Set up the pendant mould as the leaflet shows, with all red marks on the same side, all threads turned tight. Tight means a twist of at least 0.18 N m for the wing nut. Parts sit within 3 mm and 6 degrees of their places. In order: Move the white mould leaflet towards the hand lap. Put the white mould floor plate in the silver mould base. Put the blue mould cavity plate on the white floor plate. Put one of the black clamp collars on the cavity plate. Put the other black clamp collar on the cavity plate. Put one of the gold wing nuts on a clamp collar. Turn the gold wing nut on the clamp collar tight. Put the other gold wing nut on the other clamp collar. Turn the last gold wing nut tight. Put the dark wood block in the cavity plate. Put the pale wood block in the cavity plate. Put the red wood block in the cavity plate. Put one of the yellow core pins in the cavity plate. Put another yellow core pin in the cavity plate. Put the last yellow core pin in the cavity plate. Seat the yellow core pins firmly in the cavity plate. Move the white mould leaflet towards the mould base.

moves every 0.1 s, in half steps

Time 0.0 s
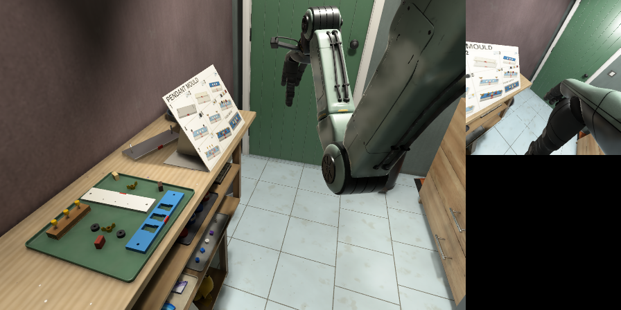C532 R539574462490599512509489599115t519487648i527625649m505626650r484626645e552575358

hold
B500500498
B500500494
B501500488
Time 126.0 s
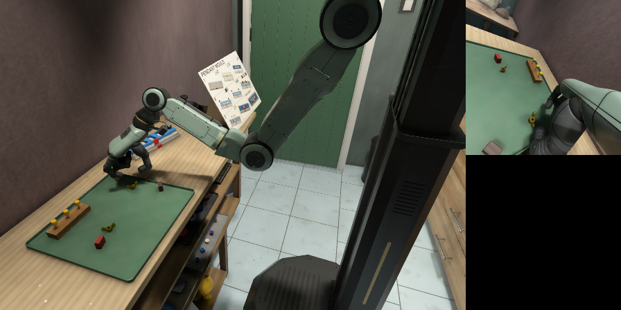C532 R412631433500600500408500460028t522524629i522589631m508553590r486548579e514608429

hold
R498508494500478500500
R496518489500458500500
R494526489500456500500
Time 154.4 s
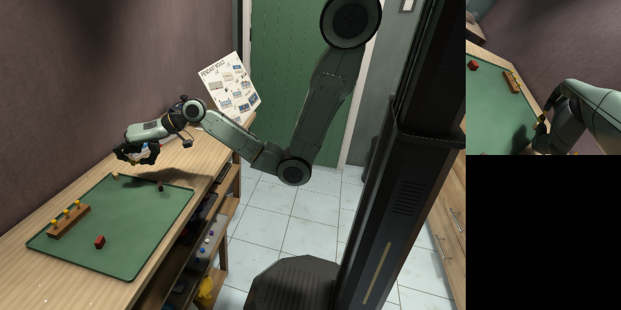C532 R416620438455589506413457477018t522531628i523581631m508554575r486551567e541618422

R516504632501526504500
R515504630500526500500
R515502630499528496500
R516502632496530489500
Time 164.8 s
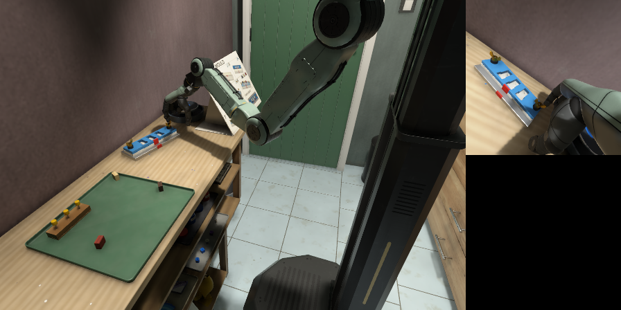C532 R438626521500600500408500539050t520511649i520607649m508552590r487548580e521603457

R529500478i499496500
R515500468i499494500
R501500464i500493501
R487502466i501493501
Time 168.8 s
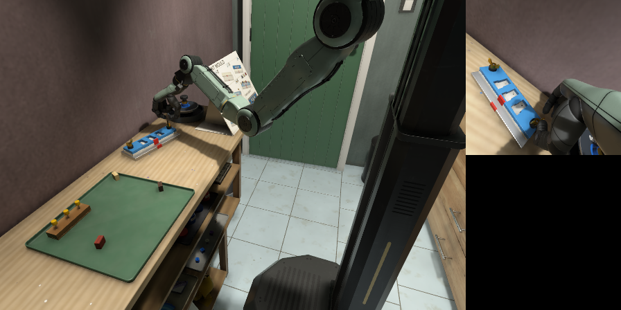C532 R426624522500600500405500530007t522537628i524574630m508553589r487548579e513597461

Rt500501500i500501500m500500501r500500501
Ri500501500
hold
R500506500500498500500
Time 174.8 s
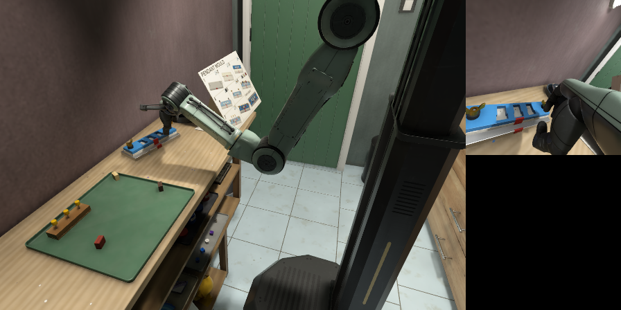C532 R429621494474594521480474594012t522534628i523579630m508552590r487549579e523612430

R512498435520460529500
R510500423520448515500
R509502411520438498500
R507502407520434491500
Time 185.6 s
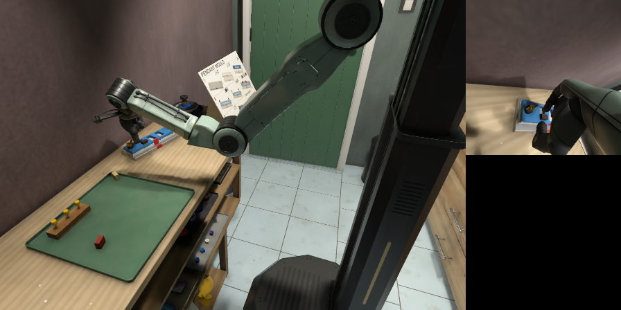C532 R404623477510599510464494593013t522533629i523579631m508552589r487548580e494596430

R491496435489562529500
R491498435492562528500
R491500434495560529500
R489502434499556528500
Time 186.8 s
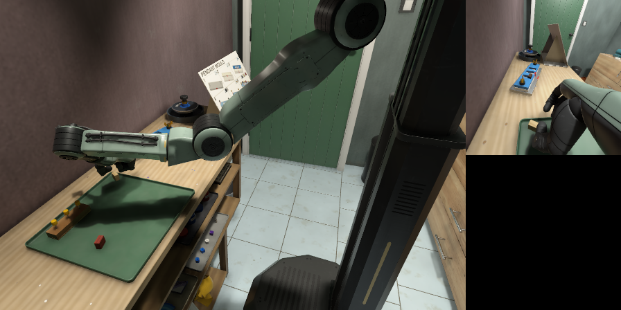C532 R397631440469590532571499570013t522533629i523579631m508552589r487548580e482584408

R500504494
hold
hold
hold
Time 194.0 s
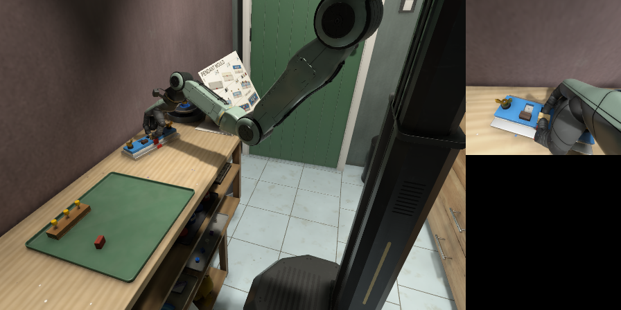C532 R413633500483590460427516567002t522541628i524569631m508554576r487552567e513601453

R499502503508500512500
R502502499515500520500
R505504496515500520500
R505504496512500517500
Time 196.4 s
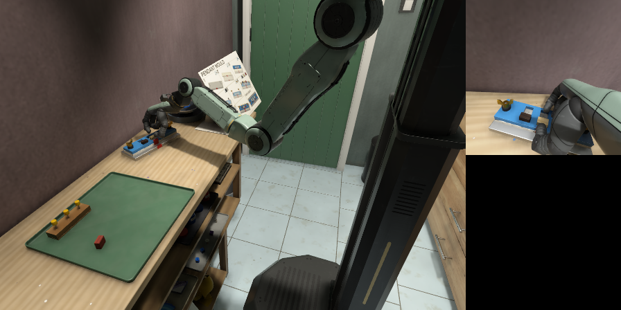C532 R413630499469590469426498567016t522531629i523578630m508553588r487549578e520607448

R499458484504498499500t500502499i500499499
R494466445508492493500t500502500i500501500r500500501
R492476406519490494500r500500501
R494482380534492501500
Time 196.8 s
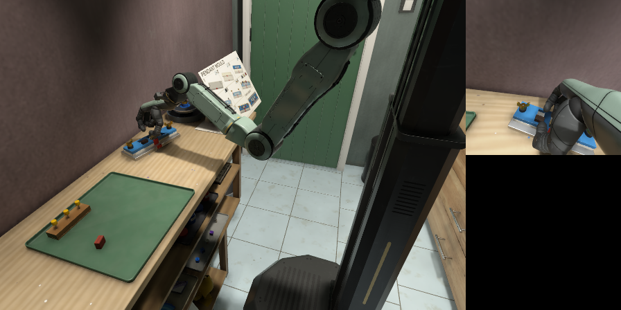C532 R412623486473594479423492563013t522534629i523579630m508553589r487548579e520608443

R498486372544492511500
R499490376547494520500
R499494382544494525500
R499498380532488521500
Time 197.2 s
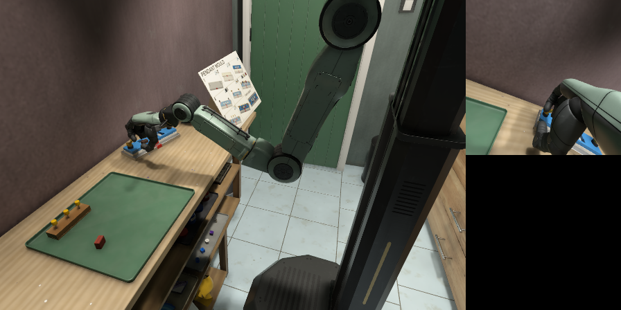C532 R412621460459591508424461552013t522534629i523579630m508553589r487548580e534616424

R497500375520484515500
R493500372509482508500
R494502373501480502500
R493502376500478494500
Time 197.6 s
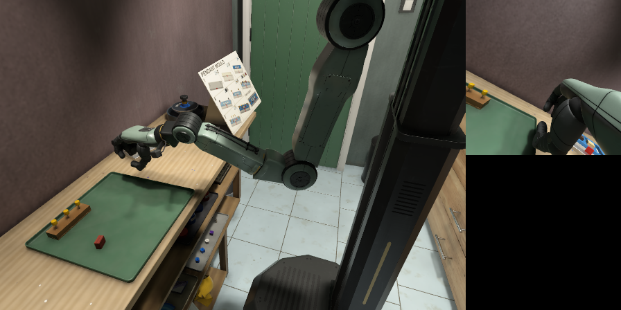C532 R411621432454589509419455538013t522534629i523579630m508553589r487548580e542618418

R491502377503480484500
R488502382511482469500
R486504389517482456500
R484506394522486451500
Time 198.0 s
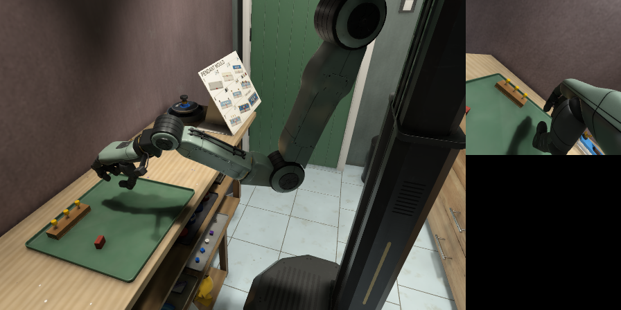C532 R409622407476596514407473523013t522534629i523579630m508553589r487548580e530615412

R484506394525490449500
R488508392529490453500
R491518391527490466500
R495530394523490480500
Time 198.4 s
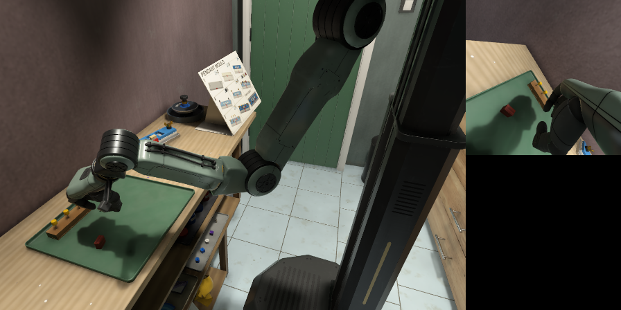C532 R408626384503594534401498514013t522534629i523579630m508553589r487548580e511606398

R498532417516490491500
R498524444510492499500
R498514473504494501500
hold
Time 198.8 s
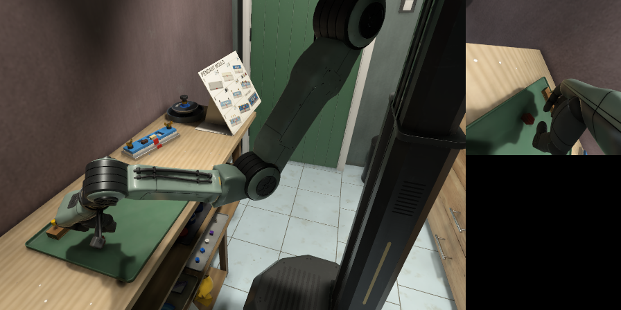C532 R408630374504591541400500509013t522534629i523579630m508553589r487548580e509602390

hold
hold
hold
R500520500
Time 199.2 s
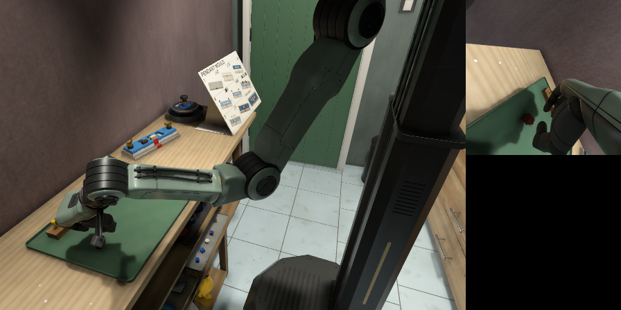C532 R408630374503591541400500509013t522534629i523579630m508553589r487548580e509603390

R500542500500498500500t500501500i500498500
R500548500t500501499
R500540500t501504498i501496498m500500498r500500498
R502522499t501500500i500499500m500500501r500501500
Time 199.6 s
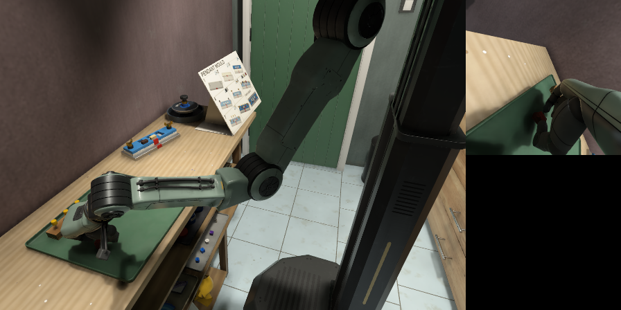C532 R408640374504591541400500508009t522536628i524576629m508553588r487548579e510604391

Rt500502499i500497499m500499500r500500499
Rt500499501i500501501m500500502r500500501
Rt500501500i500499500m499500500
Rt500504499i500496499m500500498r500500498
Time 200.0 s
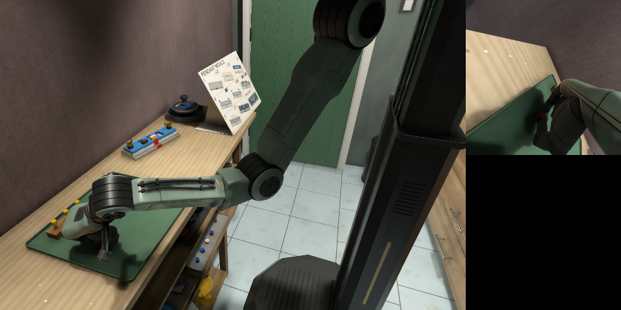C532 R408640374503591541400500508009t523536628i524576630m508553589r487548579e511604391

Rt500502501i500498501m499500500r500500501
Rt499503501i500496501m500500501r500500501
Ri500496501
Rt500502500i501495500
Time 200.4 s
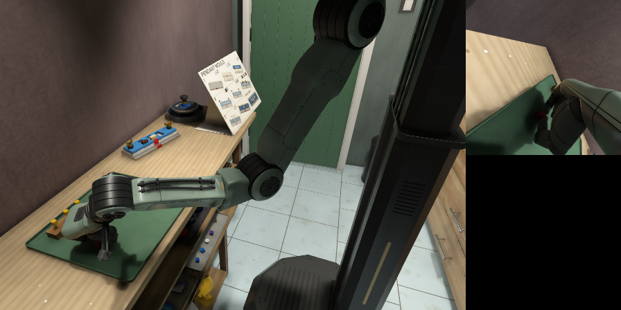C532 R408640374503591541400500508003t522540629i524571631m508552589r487548580e511604392

Rt501503500i501495500
Rt501501499i501498499r500500499
Rt501505497i501495497m500500497r500500497
Rt501509495i501492495m500500496r500500496
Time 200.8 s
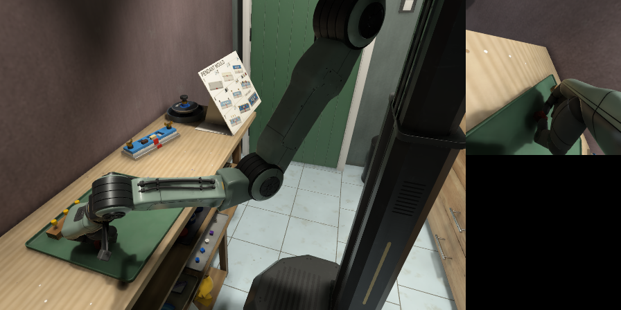C532 R408640374503591541400500508001t522541628i525569631m508552588r487548578e511604391

Ri501492495
Rt501510496i502490495m500500496r500500497
Ri502490495m500500496r500500497
Rm500500496r500500497
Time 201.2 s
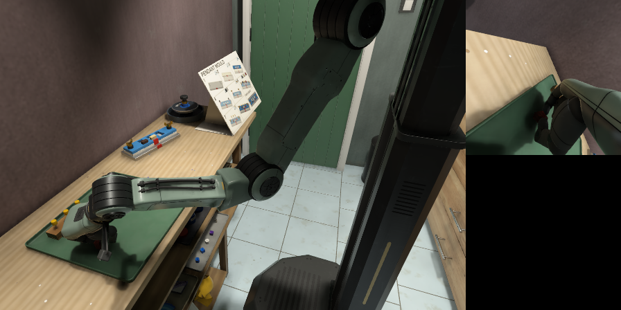C532 R408640374503591541400500508001t522541628i525569631m508553583r487548574e511604392

Rm500500496r500501497
Rm500500496r500501497
R500496500
R500488500m500501497r500501497
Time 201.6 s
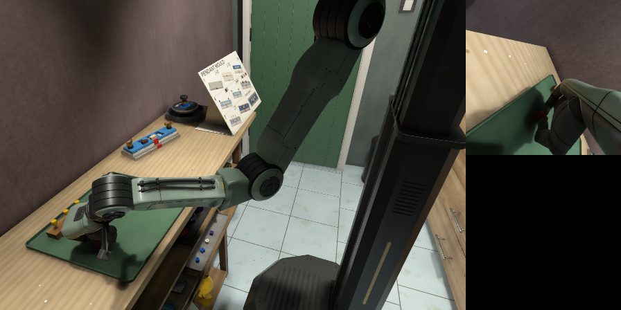C532 R408639374503591541400500508001t522541628i525569631m508553578r487550570e511604391

R500480500
R499470503
R501450515m500501499r500502498
R504432530500504500500
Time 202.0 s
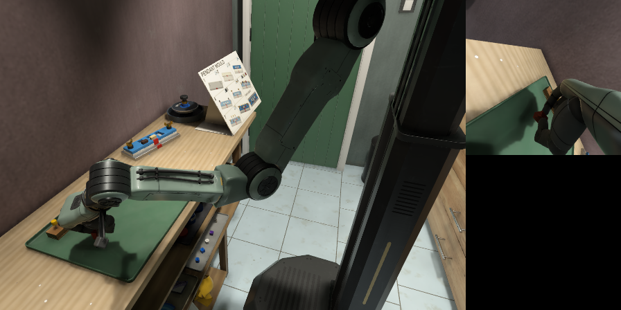C532 R408630376503591541400500508002t522541628i525569631m508554576r487551568e510604391

R505428561499508503500
R509432592497510505500
R515454615490510514500
R516474625480510523500
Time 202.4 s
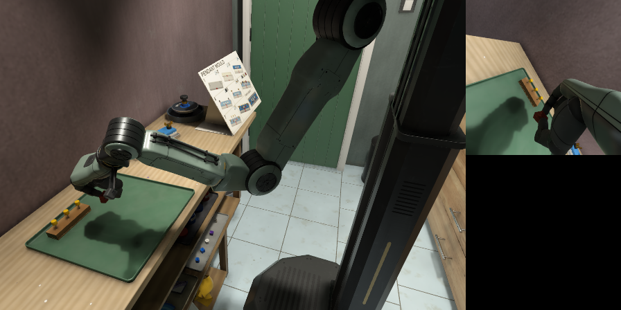C532 R410618397498594534401492515002t522541628i525569631m508554576r487552567e511606399

R518488631478510528500
R518492631479510532500
R517496629487512523500
R517498627496516512500
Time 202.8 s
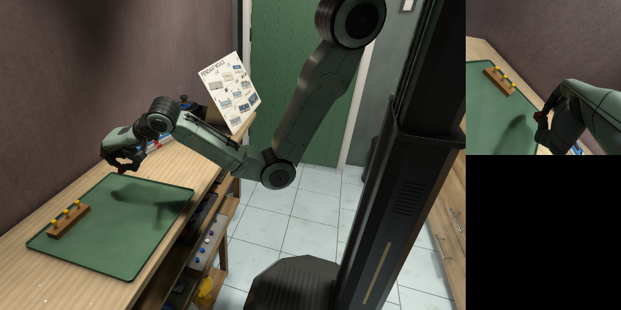C532 R413616425482596522406476525002t522541628i525569631m508554576r487552567e525614413

R514502624500518506500
R512502625503518503500
R512502625504516499500
R512502625505518496500
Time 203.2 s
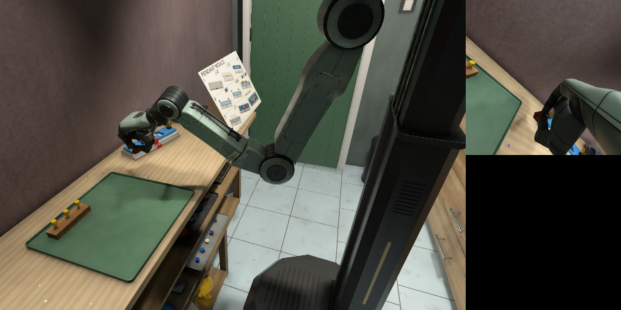C532 R416616453484595525410475537002t522541628i525569631m508554576r487552567e527614420

R509504623509520489500
R507504622512520479500
R506506620513522475500
R507508622513522475500
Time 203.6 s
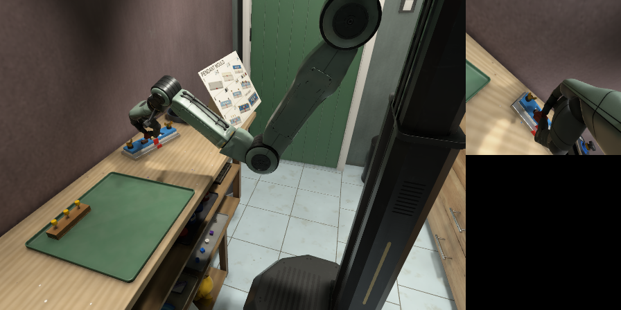C532 R418618480503594533414485549002t522541628i525569631m508554576r487552567e518610428

R507510624511522475500
R508512621508520480500
R507518605507516489500
R507528584505512496500
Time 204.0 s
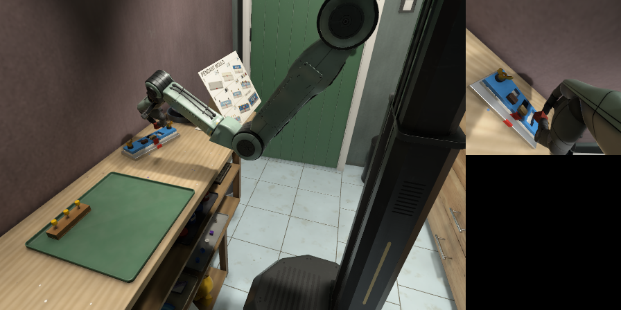C532 R421622505519591536420493560002t522541628i525569631m508554576r487552567e509604437

R504538551503508501500
R501542521
R499528504
R499510498
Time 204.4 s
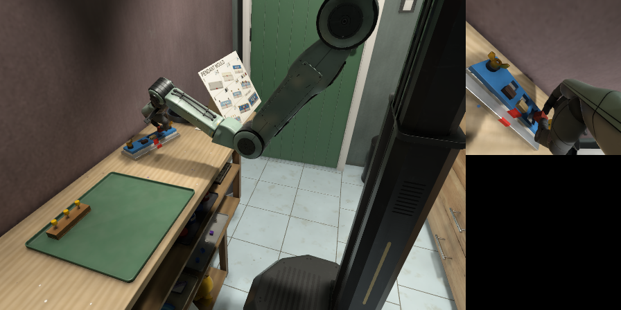C532 R421628510519591536422492562002t522541628i525569631m508554576r487552567e510604439

hold
hold
hold
R498504501490500495500
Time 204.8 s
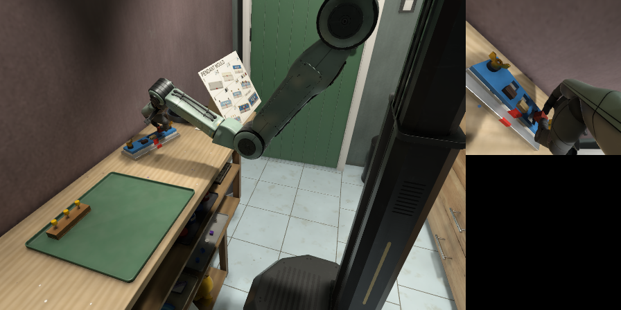C532 R421629510519592535422493562002t522541628i525569631m508554576r487552567e510605439

R498508501477500489500
R496508501472498486500
R496508499473498488500
R498506501483498493500
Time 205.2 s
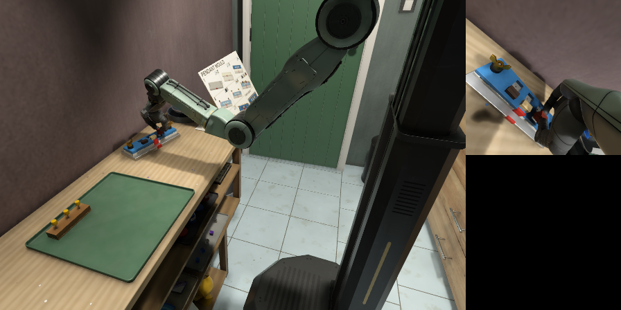C532 R421631510528594518422512561002t522541628i525569631m508554576r487552567e504599445

R500506500
R504506501
R506504504502500499500
R501502502511498494500
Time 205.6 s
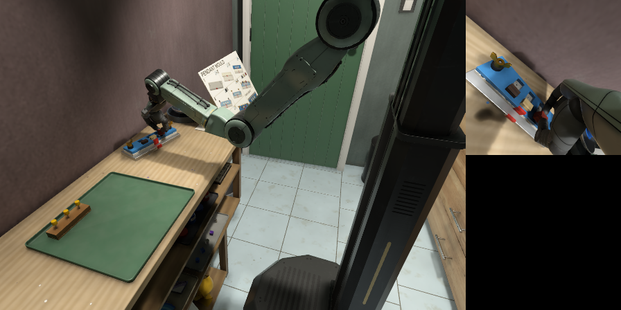C532 R421632510529594519421512561002t522541628i525569631m508554576r487552567e503598446

R497504497515496489500
R492502496512498492500
R494502500506500498500
R497502499509500510500
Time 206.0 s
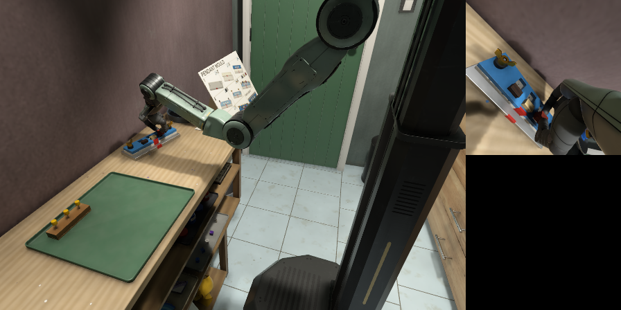C532 R420632510532591526421510561002t522541628i525569631m508554576r487552567e502598444

R503502497515500520500
R506502494516500522500
R506502494512500517500
R503506497
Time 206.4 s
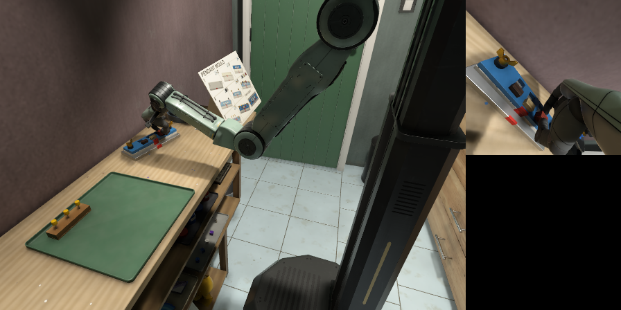C532 R421633510519592535421493561002t522541628i524569631m508554576r487552567e510605439

R499508498
R499506498
hold
Rt502509497i502490494
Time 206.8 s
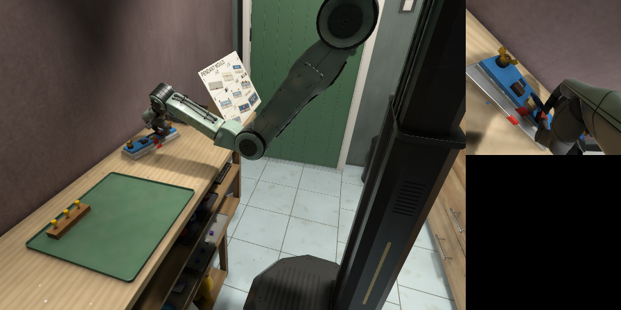C532 R421633510519592535421493561002t522541628i524569631m508554576r487552567e511605439

hold
hold
R499504498
R499508498t502507497i502492495
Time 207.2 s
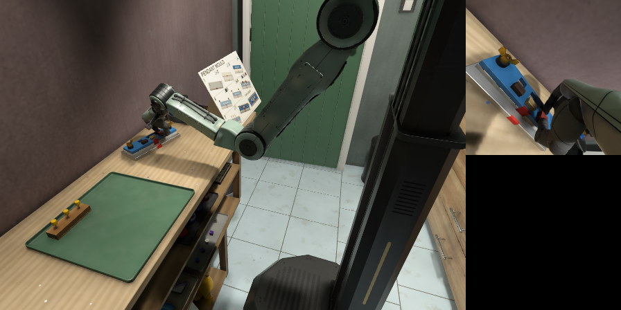C532 R421634510520592535421493561002t522541629i525569631m508554576r487552567e511605439

Rt500502499i500497499
R499500498t500499500i499500500
Ri500501500
Rt500499500i500501500
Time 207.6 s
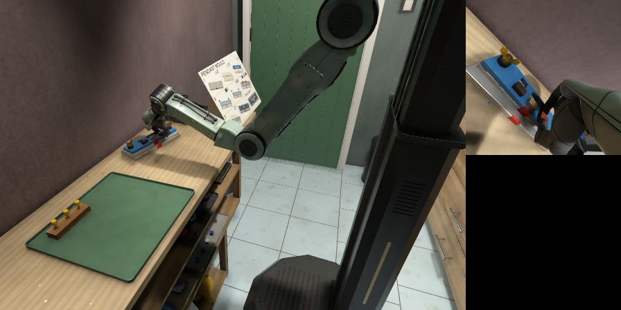C532 R421634509520592535421494561004t522540629i524571631m508554576r487552567e511605439

Rt500499500i500501500
Rt500497500i499503500
Rt500494500i499507499m500499504r500498504
Rt500496500m500498508r500497507
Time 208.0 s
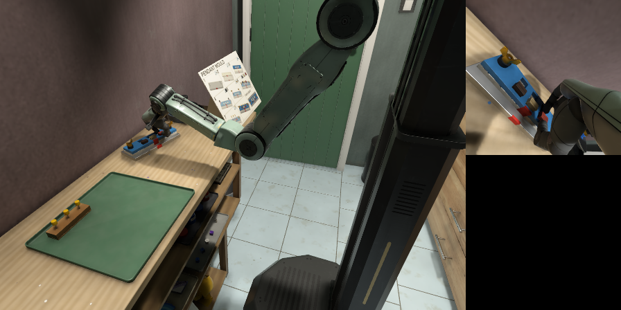C532 R421634509520592535421494561010t522536629i524576631m508554578r487551569e511605439

Rt501500500i500501500m500498509r500497508
R501498502t501499500i500501500m500499508r500499507
R501494502m500500505r500499505
R500484500t500499500m500501503r500500504
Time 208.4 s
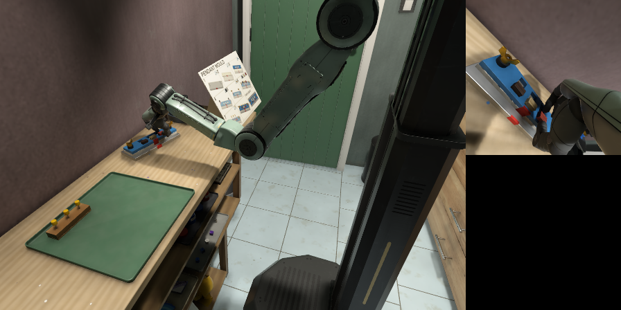C532 R421633509520592535421494561012t522534629i523578631m508552588r487548578e511605439

R500472500m500500502
R500460500
R497454491500496500500m500500501
R484458459500488500500
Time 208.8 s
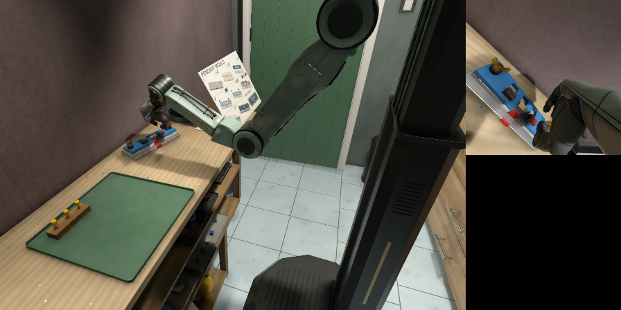C532 R420625508518592536419493559011t522535629i523578631m508552589r487549580e510604439

R474464427497478505500
R467470401494468519500
R466476389488460533500
R466484385483456545500
